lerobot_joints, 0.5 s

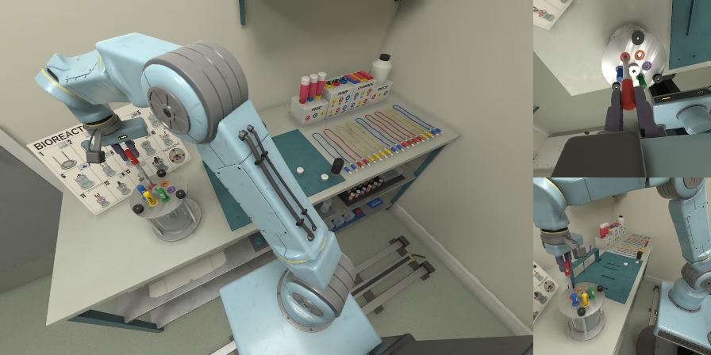R joints -29 30 8 78 -29 85 14, 525 304 319, 1 0 -100, -4 -100 0, 15. Torso joints 528. Base. Camera 8 151 710, 56 -28 -78, -45 -90 0
{"j1.pos": -28.6, "j2.pos": 29.8, "j3.pos": 7.6, "j4.pos": 78.1, "j5.pos": -29.2, "j6.pos": 85.3, "j7.pos": 14.3, "grip.pos": 21, "t1.pos": 528.4, "forward.pos": 0.0, "left.pos": 0.0, "turn_left.pos": 0.0}

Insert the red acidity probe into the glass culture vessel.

{"j1.pos": -28.5, "j2.pos": 33.4, "j3.pos": 7.6, "j4.pos": 86.2, "j5.pos": -24.9, "j6.pos": 71.0, "j7.pos": 20.3, "grip.pos": 0, "t1.pos": 528.4, "forward.pos": 0.0, "left.pos": 0.1, "turn_left.pos": 0.0}
